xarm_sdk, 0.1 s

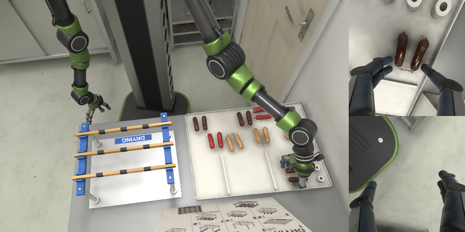R 146 -272 483, 14 -10 -99, 81 -57 17, 126, tips 0 -75 146, 12 74 147, -12 74 147. L 476 711 808, 0 0 -100, 92 39 0, 59, tips 0 39 145, 12 -38 147, -12 -38 147. Base. Camera 845 383 1820, -48 -13 -87, -16 98 -6
right.set_servo_cartesian([145.8, -271.8, 482.8, 170.2, -0.1, 54.9])
right.set_gripper_position(850)
right.move_thumb(0.0, -74.9, 145.6)
right.move_index(11.5, 73.7, 146.7)
right.move_middle(-11.5, 73.7, 146.7)
left.set_servo_cartesian([476.2, 710.9, 808.4, -179.8, 0.2, 113.2])
left.set_gripper_position(400)
left.move_thumb(0.0, 38.7, 145.4)
left.move_index(11.5, -37.6, 146.8)
left.move_middle(-11.5, -37.8, 146.6)
base.move(0.0, 0.0, 0.0)

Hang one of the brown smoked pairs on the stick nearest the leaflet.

right.set_servo_cartesian([145.9, -271.9, 482.6, 170.2, -0.1, 54.9])
right.move_thumb(0.0, -74.8, 145.6)
right.move_index(11.5, 73.6, 146.8)
right.move_middle(-11.5, 73.6, 146.8)
left.set_servo_cartesian([476.4, 710.7, 803.1, -180.0, 0.2, 113.2])
left.set_gripper_position(402)
left.move_thumb(0.0, 38.6, 145.3)
left.move_index(11.5, -37.9, 146.9)
left.move_middle(-11.5, -38.1, 146.7)
base.move(0.0, 0.1, 0.0)
